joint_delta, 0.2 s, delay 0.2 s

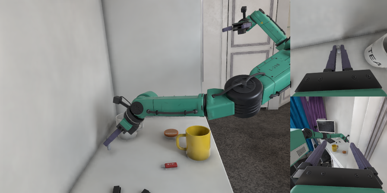R joints 58 37 -15 93 133 -86 146, 453 -59 410, -20 98 -7, 98 19 -10, 80. L joints 20 62 -4 51 -129 40 10, 528 644 47, 57 45 -68, 62 -79 0, 13. Torso joints 722. Camera -126 927 420, 78 -56 -29, -60 -79 -9

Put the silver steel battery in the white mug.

R500500500500500500500500 L564548488574507633520487
